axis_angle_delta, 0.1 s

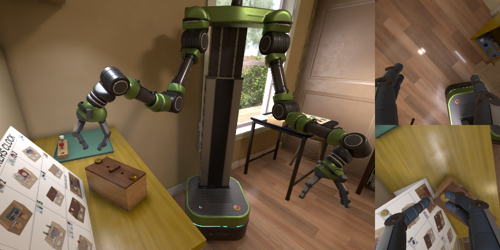R 599 -586 972, 11 -7 -99, -24 97 -10, 28, tips 0 -23 146, 12 22 147, -12 22 147. L 613 282 766, 22 -6 -97, -25 -97 0, 126, tips 0 75 145, 12 -74 147, -12 -74 147. Base. Camera 1159 -273 1258, -94 2 -34, 1 100 3

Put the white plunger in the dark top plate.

right position: -4.3 -4.7 2.0; rotation: -0.69 -0.69 -0.21 7.1; gripper: 2.8; thumb: 0.0 0.0 0.0; index: 0.0 0.0 0.0; middle: 0.0 0.0 0.0
left position: -0.1 0.0 0.0; rotation: -0.01 -1.00 0.02 0.1
base: 0.0 0.0 0.0
